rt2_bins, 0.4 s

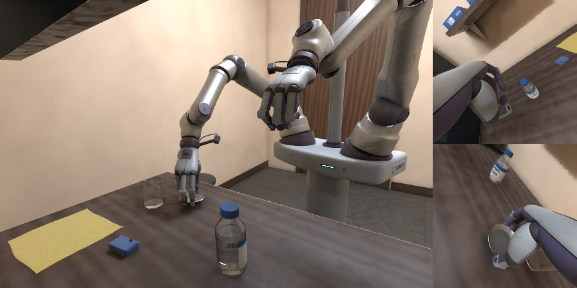R 637 -64 26, 1 0 -100, 66 75 1, 76, tips 16 7 137, 27 100 138, 6 99 138, -11 28 73. L 581 233 253, 16 5 -98, -93 -34 -17, 0, tips 17 -39 113, 24 -64 114, 6 -37 98, -11 -31 88. Camera 952 565 352, -53 -81 -23, -83 56 -5

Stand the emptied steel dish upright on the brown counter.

0 130 125 162 128 128 124 108 129 128 128 128 128 128 128 128 128 128 128 128 128 128 128 128 128 128 255 128 128 128 128 128 128 128 128 128 128 128 128
